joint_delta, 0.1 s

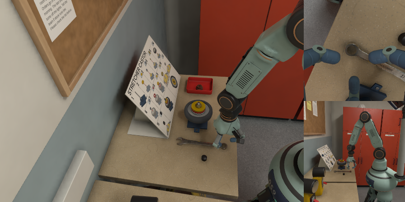R joints 43 16 141 11 19 -33, 220 -211 49, 1 -1 -100, 94 -34 1, 46, tips 0 -31 132, 27 16 132, -27 15 133. Torso joints 308. Base. Camera 499 322 886, -2 -70 -71, -98 14 -11

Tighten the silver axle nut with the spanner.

R500507501504492497500t500500500i500500500m500500500 B500500500
